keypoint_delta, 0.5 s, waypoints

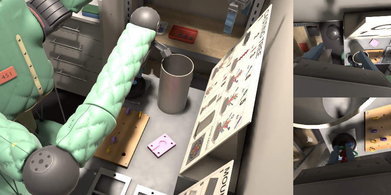R 15 794 797, -4 100 3, -34 1 -94, 22. L 294 578 807, 0 100 0, -58 0 -81, 110. Camera 899, 3 76 65, 100 -5 0

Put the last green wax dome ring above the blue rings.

R496506500498500499501500507 L500500500500500501500500501
